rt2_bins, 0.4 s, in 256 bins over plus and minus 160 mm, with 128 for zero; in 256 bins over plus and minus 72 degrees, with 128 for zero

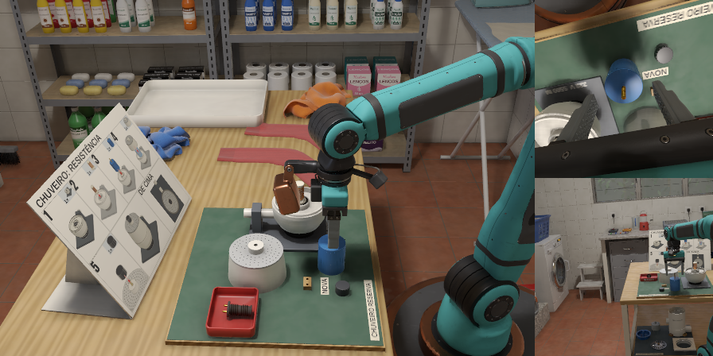R 448 122 110, 0 0 -100, 7 100 0, 74. Camera 564 1036 805, 1 -85 -53, -100 1 -3

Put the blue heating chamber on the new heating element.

0 128 128 104 128 128 128 84
